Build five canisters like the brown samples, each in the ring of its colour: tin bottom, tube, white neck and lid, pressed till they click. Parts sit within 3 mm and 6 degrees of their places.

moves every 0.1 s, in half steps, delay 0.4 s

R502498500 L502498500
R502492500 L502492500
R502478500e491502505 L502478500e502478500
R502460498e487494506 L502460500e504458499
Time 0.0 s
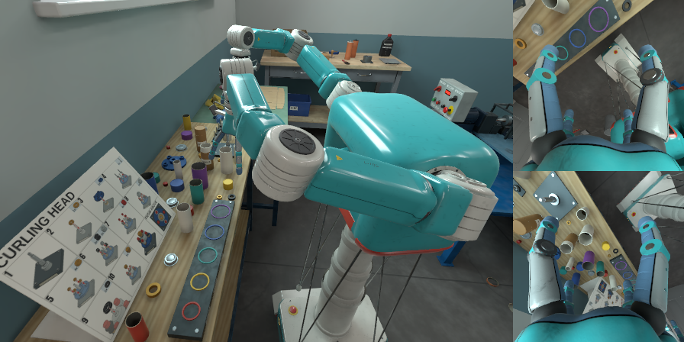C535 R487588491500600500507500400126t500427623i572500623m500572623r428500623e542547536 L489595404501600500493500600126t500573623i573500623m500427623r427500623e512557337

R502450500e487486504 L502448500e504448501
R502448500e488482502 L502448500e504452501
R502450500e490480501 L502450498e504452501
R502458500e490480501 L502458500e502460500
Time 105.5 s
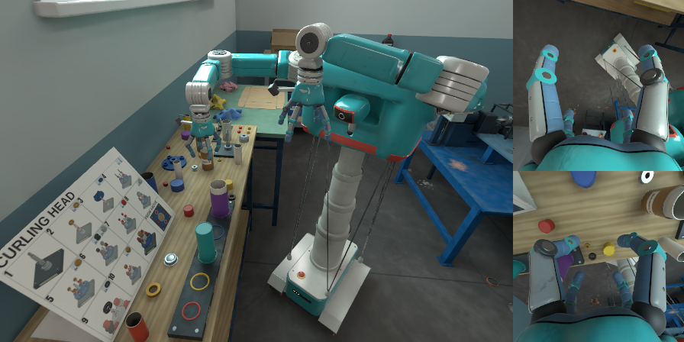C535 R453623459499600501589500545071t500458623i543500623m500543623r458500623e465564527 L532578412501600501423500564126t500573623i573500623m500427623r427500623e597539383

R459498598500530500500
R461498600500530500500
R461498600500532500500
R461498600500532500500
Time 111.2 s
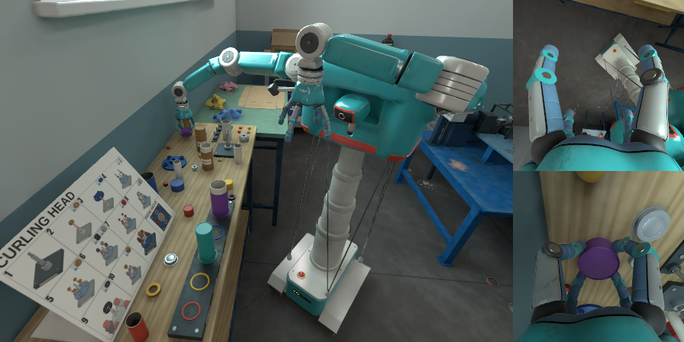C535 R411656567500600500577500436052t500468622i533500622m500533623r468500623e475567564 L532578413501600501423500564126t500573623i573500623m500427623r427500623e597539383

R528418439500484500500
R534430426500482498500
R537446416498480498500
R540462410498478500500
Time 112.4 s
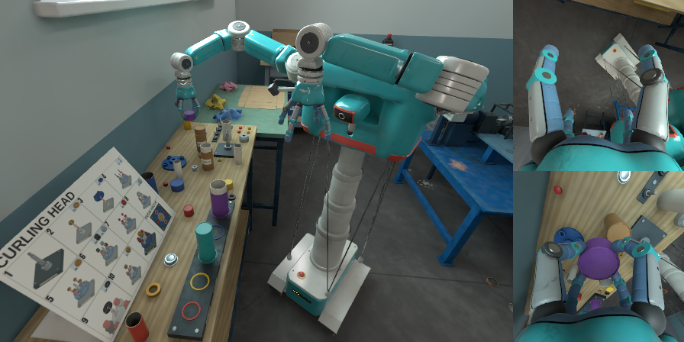C535 R428616525500600501594500467052t500468622i533500622m500533623r468500623e482544569 L532578413501600501423500564126t500573623i573500623m500427623r427500623e597539383

R543498403500478500500
R543496403500476500500
R545496403500476500500
R545496403500476500500
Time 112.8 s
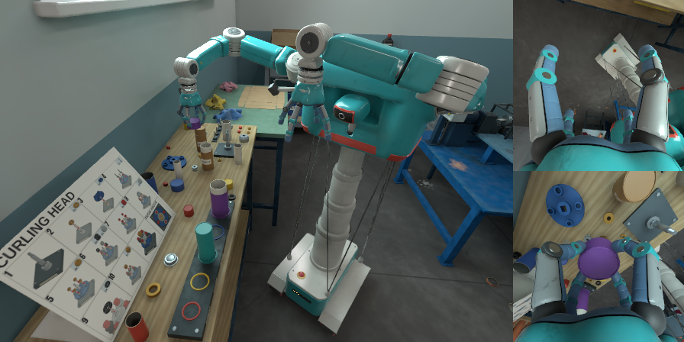C535 R437616503500600500599500484052t500468622i533500622m500533623r468500623e476550562 L532578413501600501423500564126t500573623i573500623m500427623r427500623e597538383

R543498403498476500500
R543498403498476500500
R542496405500478500500
R545496403500478500500
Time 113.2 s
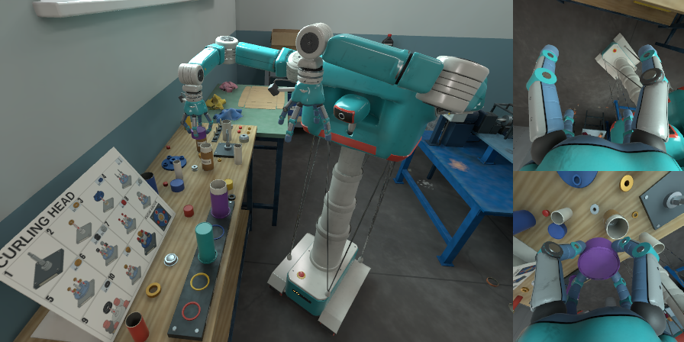C535 R446616481500600500600500501052t500468622i533500622m500533623r468500623e469555549 L532578413501600501423500564126t500573623i573500623m500427623r427500623e597538383

R543498403500476502500
R543498403500476502500
R543500403500476500500
R544502407500476500500
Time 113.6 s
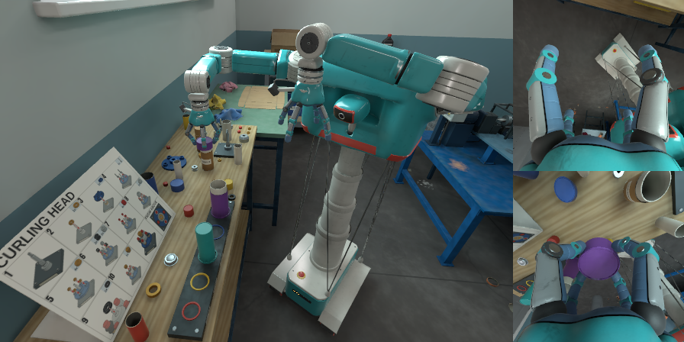C535 R454616460500600500598500519052t500468622i533500622m500533623r468500623e465561531 L532578413501600501423500564126t500573623i573500623m500427623r427500623e597538383

R539504416498480500500
R531506431498484500500
R523510448498488502500
R516510466500492502500
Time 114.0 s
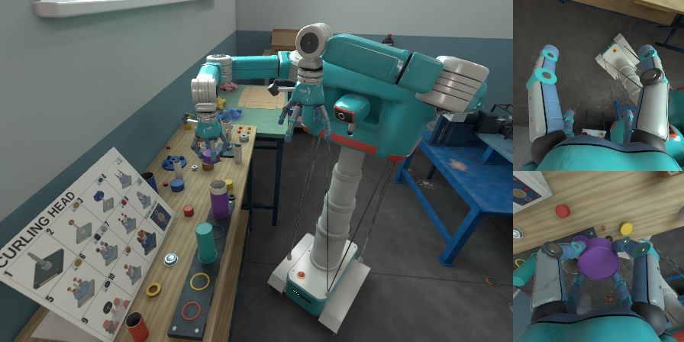C535 R463617438500600501593500536052t500468622i533500622m500533623r468500623e466564509 L532578412501600501423500564126t500573623i573500623m500427623r427500623e597538383

R510510483500496500500
R504510497
R502508502
R502504502
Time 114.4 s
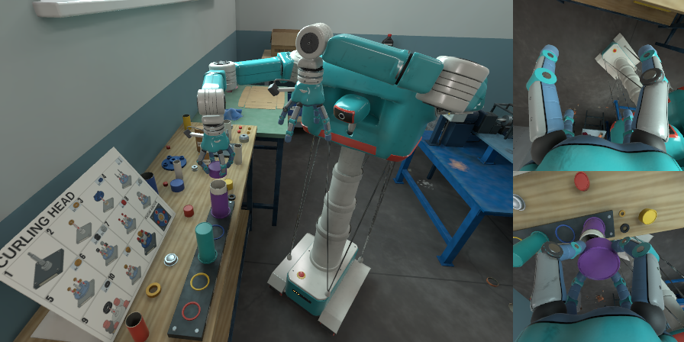C535 R470619422500600500588500548052t500468622i533500622m500533623r468500623e471566494 L532578412501600501423500564126t500573623i573500623m500427623r427500623e597538383

hold
hold
hold
R496502501
